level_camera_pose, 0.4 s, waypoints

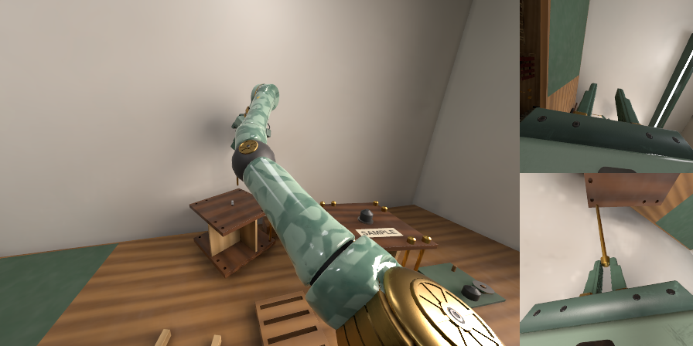R -91 102 670, -52 79 33, -54 0 -84, 15. L -570 238 -313, -35 0 94, 0 -100 0, 34. Base. Head -60 18. Camera 1245, 0 30 95, 100 0 0
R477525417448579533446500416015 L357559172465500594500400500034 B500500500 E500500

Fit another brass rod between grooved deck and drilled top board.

R476530417448578533446500416000 L358559172465499594500400499034 E501500
